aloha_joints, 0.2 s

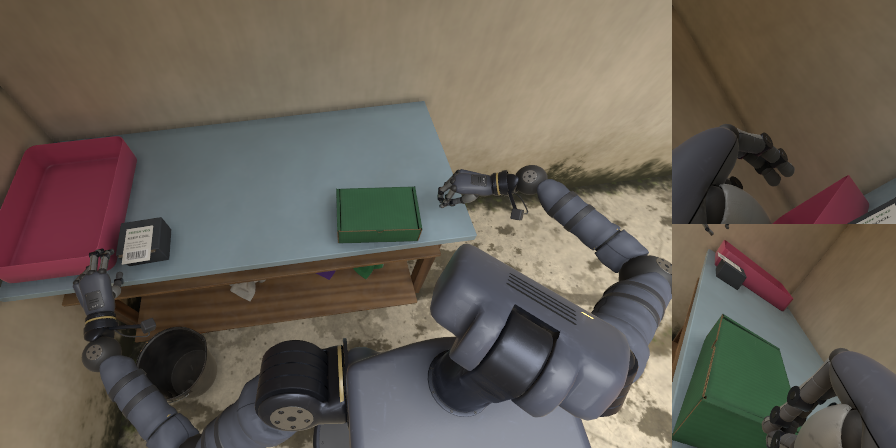R joints 57 55 -63 90 126 -49 -65, 555 -161 130, 12 42 -90, 24 86 44, 0, tips 14 40 124, 23 48 125, 6 50 125, -10 41 61, -22 40 55. L joints 155 143 -125 85 -48 31 94, 398 708 159, 84 22 -50, -49 -12 -87, 52, tips 15 -14 124, 24 -80 125, 7 -81 125, -10 -40 66, -21 -39 59. Torso joints 653. Base. Camera -15 152 972, 52 -1 -85, -5 -100 -2
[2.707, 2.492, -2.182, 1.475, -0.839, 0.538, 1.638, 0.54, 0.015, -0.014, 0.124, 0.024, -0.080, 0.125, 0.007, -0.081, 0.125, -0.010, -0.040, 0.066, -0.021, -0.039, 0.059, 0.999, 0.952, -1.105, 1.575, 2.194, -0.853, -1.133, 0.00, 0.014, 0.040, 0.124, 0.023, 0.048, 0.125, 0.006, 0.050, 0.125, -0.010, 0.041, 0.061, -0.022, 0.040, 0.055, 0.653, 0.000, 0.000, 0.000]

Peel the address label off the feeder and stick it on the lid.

[2.764, 2.510, -2.267, 1.388, -0.727, 0.550, 1.462, 0.46, 0.015, -0.018, 0.124, 0.024, -0.075, 0.125, 0.007, -0.076, 0.125, -0.010, -0.040, 0.066, -0.021, -0.039, 0.058, 0.998, 0.951, -1.107, 1.574, 2.193, -0.851, -1.133, 0.00, 0.015, 0.044, 0.122, 0.024, 0.049, 0.125, 0.006, 0.049, 0.124, -0.011, 0.042, 0.061, -0.021, 0.040, 0.055, 0.654, 0.000, 0.000, 0.000]
